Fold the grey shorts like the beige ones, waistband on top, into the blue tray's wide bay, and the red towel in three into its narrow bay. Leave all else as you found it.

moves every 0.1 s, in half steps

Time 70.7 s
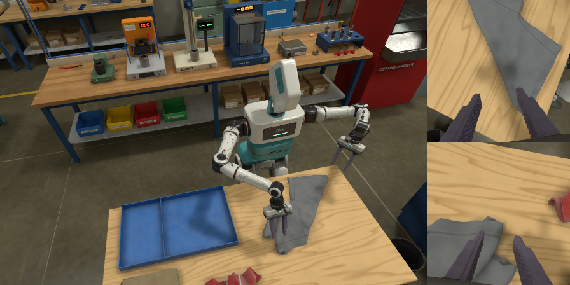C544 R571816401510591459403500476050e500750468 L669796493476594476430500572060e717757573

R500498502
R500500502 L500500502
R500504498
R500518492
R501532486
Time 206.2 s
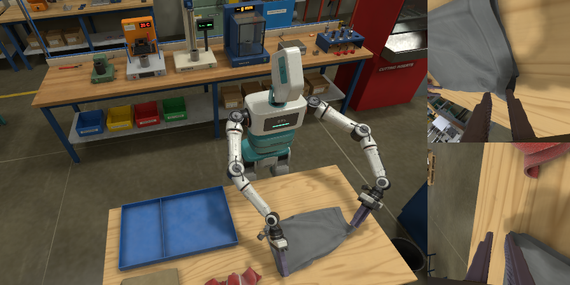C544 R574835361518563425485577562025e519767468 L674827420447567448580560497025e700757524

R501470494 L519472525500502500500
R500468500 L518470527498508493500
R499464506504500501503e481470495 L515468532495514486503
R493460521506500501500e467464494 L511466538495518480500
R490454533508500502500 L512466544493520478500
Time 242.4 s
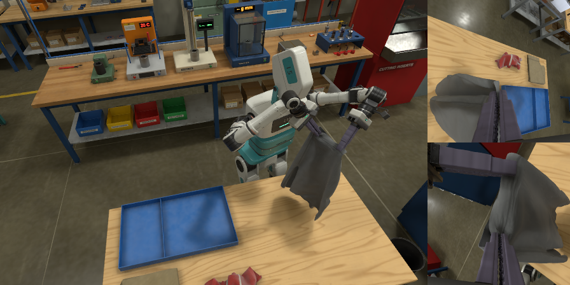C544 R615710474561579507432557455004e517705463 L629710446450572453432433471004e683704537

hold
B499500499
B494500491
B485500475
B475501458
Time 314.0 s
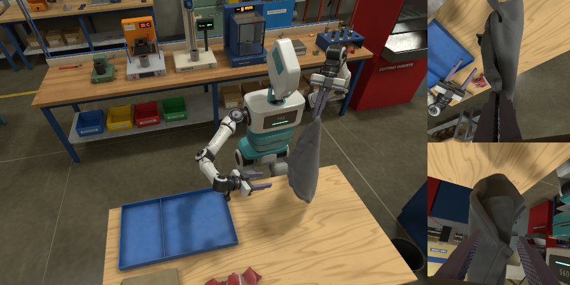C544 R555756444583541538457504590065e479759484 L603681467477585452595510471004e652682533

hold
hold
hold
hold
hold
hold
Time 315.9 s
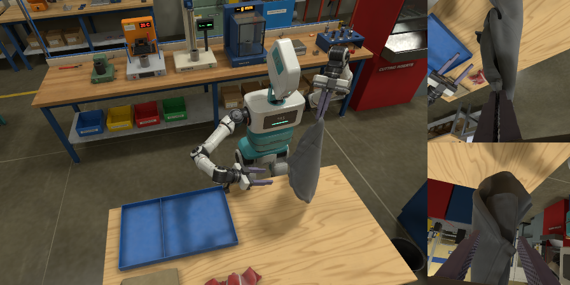C544 R558753448588541526471503596065e471759491 L606681465477584450596511475004e654683532

R512486518502520501500 L514498485497494503500
R514484516502520501500 L514498485496494501500
R514486516501522498500 L514498485496494501500
R512486516501522498500 L514500487497496503500
R512486518502520501500 L514498487497496503500
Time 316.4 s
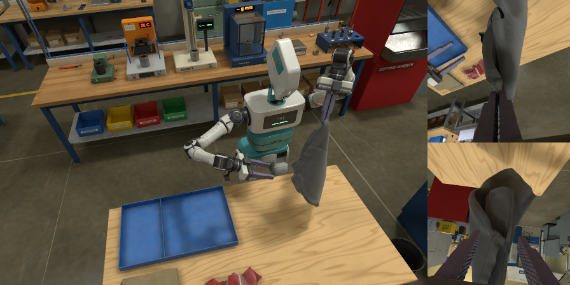C544 R562749452591540508491502600065e461756501 L610681461478582447597513480004e656684532

R514486516502520501500 L514498485497494503500
R514486516502520499500 L514498485497494503500
R514486516501520498500 L514498485497494503500
R514486516500520500500 L514498487497494503500
R514486518500520500500 L514500487497494503500
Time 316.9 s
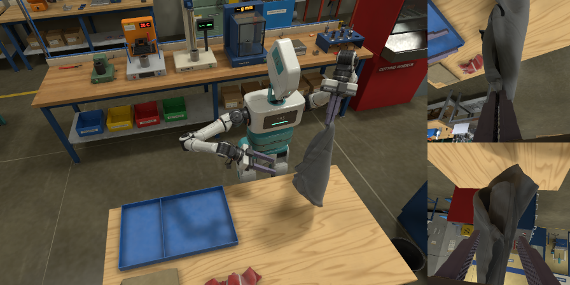C544 R566745457591541490510501599065e455751509 L614681457478580444597516485004e658685531

R514484518502520501500 L514500485498496501500
R512484516502520499500 L514498485498496501500
R513486514501518498500 L512496487497494503500
R508492510500510500500 L508498492
R503496505500504500500
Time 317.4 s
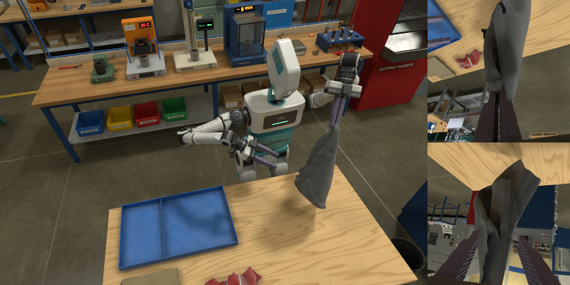C544 R569742461588541476526500597065e452746514 L617681453479579442598518488004e660686530

R500500500
hold
hold
hold
hold
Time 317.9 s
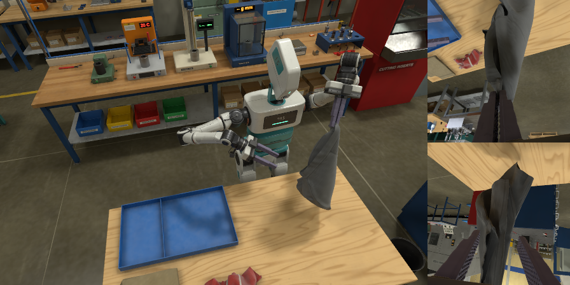C544 R569742461588541476527500596065e452746514 L618681453479579442598518488004e660686530

L498496501
hold
L499498502
hold
hold
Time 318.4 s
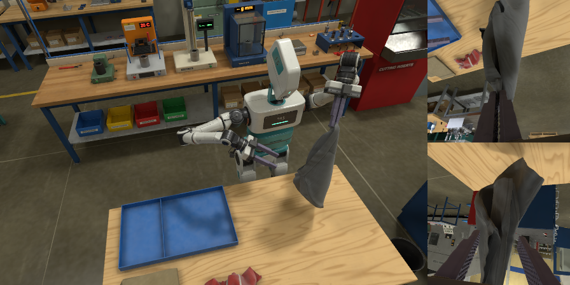C544 R569742461588541476527500596065e452746514 L617681453479579442598518488004e659686531

hold
hold
hold
hold
hold
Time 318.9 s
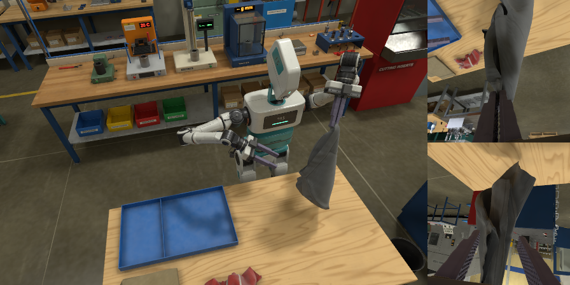C544 R569742461588541476527500596065e452746514 L617681453479579442598518488004e660686531

hold
hold
hold
hold
hold
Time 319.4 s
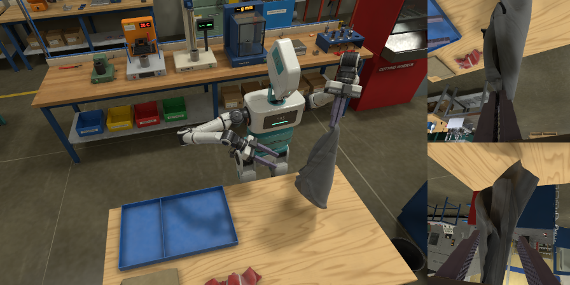C544 R569742461588541476527500596065e452746514 L617681453479579442598518488004e660686531

hold
hold
hold
hold
hold
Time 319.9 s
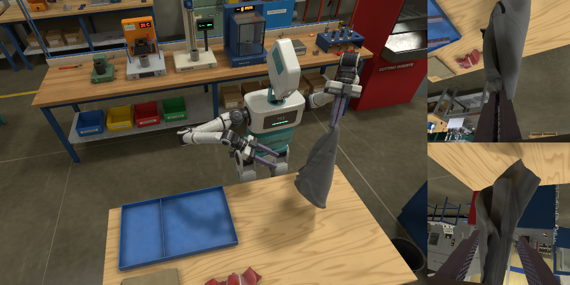C544 R569742461588541476527500596065e452746514 L617681453479579442598518488004e660686531

hold
hold
hold
hold
hold
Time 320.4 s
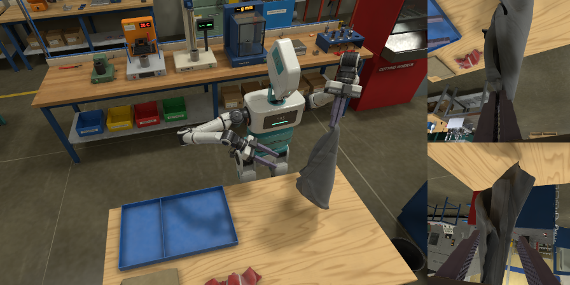C544 R569742461588541476527500596065e452746514 L617681453479579442598518488004e659686531

hold
hold
hold
hold
hold
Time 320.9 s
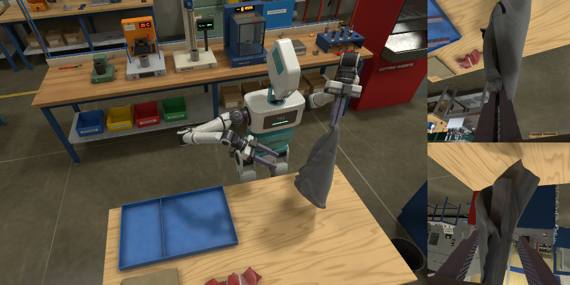C544 R569742461588541476527500596065e452746514 L617681453479579442598518488004e659686531

hold
hold
hold
hold
hold
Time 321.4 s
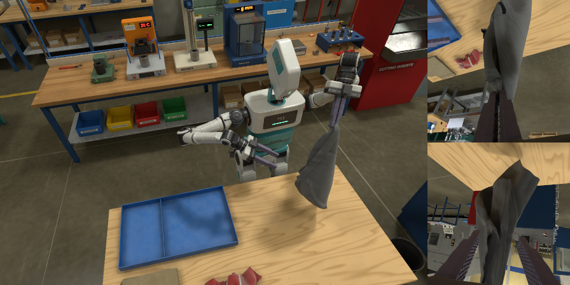C544 R569742461588541476527500596065e452746514 L617681453479579442598518488004e660686531

hold
hold
hold
hold
hold
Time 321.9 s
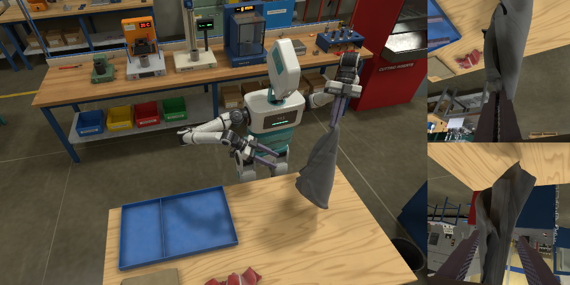C544 R569742461588541476527500596065e452746514 L617681453479579442598518488004e660686531

hold
hold
hold
hold
hold
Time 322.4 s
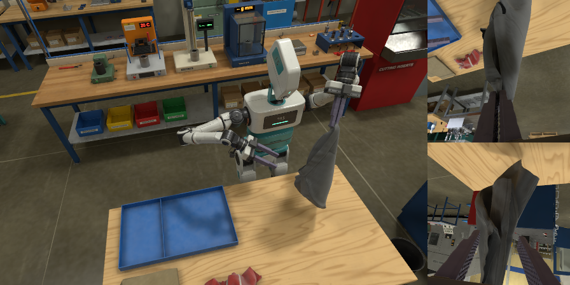C544 R569742461588541476527500596065e452746514 L617681453479579442598518488004e660686531

hold
hold
hold
hold
hold
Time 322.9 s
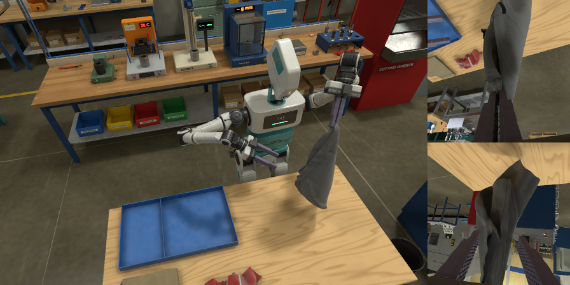C544 R569742461588541476527500596065e452746514 L617681453479579442598518488004e659686531

hold
hold
hold
hold
hold
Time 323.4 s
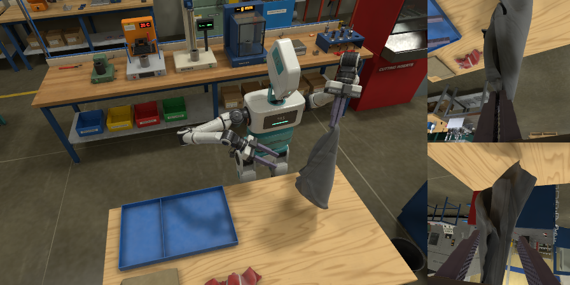C544 R569742461588541476527500596065e452746514 L617681453479579442598518488004e660686531

hold
hold
hold
hold
hold
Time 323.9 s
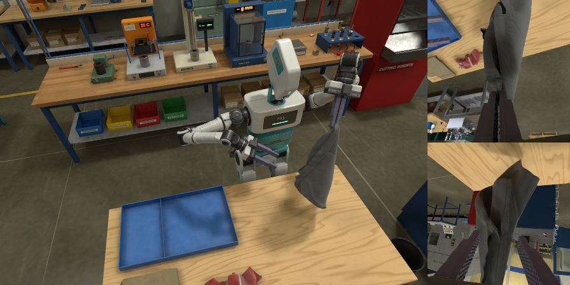C544 R569742461588541476527500596065e452746514 L617681453479579442598518488004e660686531

hold
hold
hold
hold
hold
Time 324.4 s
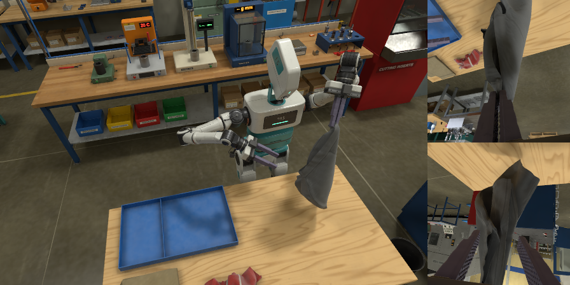C544 R569742461588541476527500596065e452746514 L617681453479579442598518488004e659686531

hold
hold
hold
hold
hold
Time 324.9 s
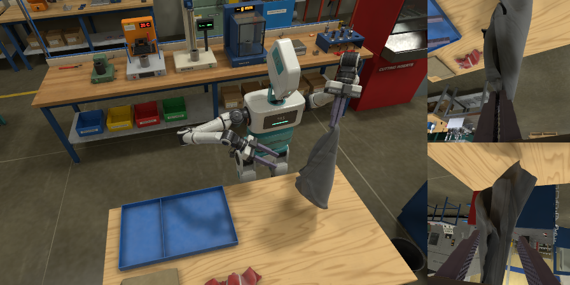C544 R569742461588541476527500596065e452746514 L617681453479579442598518488004e660686531

hold
hold
hold
R521504491499502502497
R543508481501506502500
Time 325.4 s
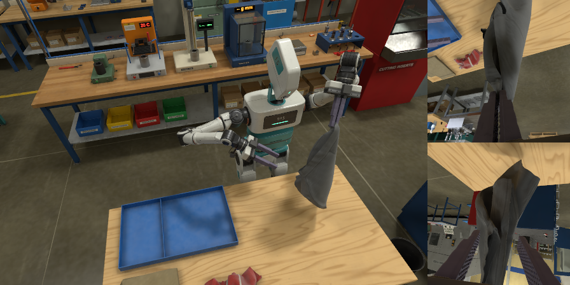C544 R570742460588541475527500596065e453747512 L617680453479579442598518488004e659686531

R550508476501508502500
R548508478499508502495e535512447
R545506481499510502500e534506453
R542506483499510502497
R538510483499508502500
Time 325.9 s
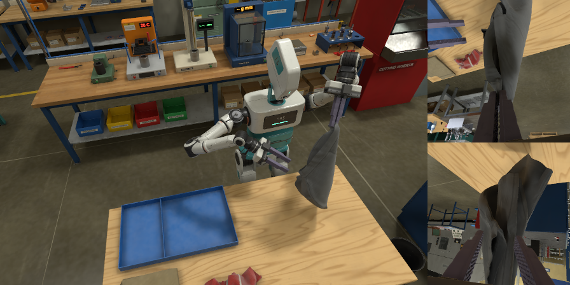C544 R584744455585543469535500594054e464752496 L617680453479579442598518488004e659686531

R536510483502508501500
R533510486502506501500
R530510488499504502500
R528510487
R528510489500502500497
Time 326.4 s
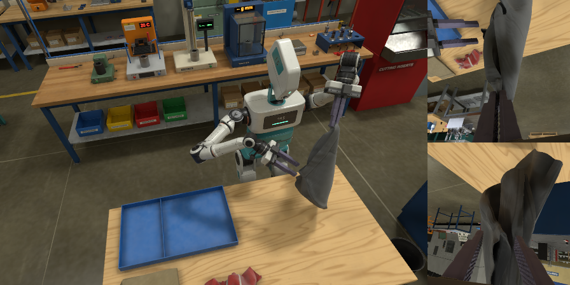C544 R593747450583544465539500592054e473754488 L617681453479579442598518488004e659686531

R526512488
R524512490
R521512491
R521512491
R519514493
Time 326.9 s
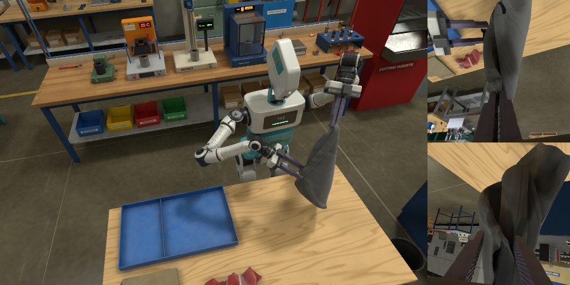C544 R599751448582544465539500592051e479756484 L617681453479579442598518488004e659686531

R516514494
hold
hold
hold
hold
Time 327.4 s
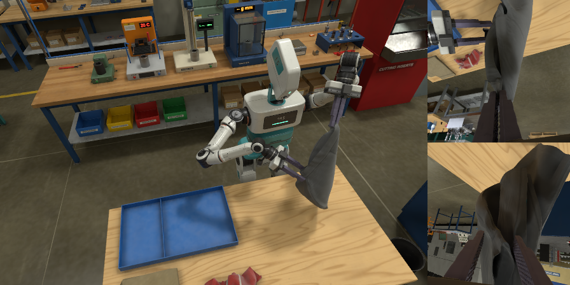C544 R601752447582544465539500592051e480757483 L617681453479579442598518488004e659686531

R500500500
hold
hold
hold
hold
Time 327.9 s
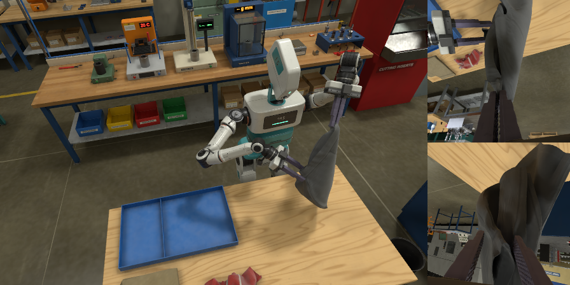C544 R601752447582544465540500592051e480757483 L617681453479579442598518488004e659686531

hold
hold
hold
hold
hold
